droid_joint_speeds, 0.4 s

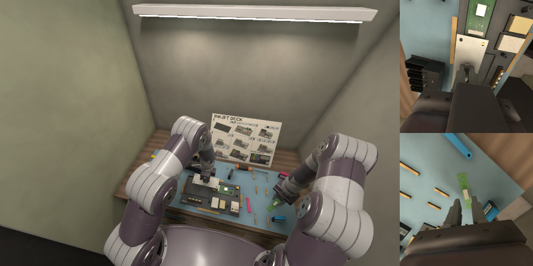R joints 23 40 22 106 1 13 -157, 383 -325 70, -1 1 -100, -72 -69 0, 26. L joints -21 41 23 97 -2 20 -70, 424 53 79, 1 1 -100, -100 5 0, 11. Torso joints 823. Base. Camera 24 13 842, 70 13 -70, 18 -98 0

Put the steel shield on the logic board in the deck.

[0.02, 0.01, 0.00, -0.02, 0.00, 0.01, -0.05, 0.73, -0.50, 0.19, -0.12, -0.31, 0.02, 0.26, 0.51, 0.93, 0.000, 0.000, 0.000, 0.000]
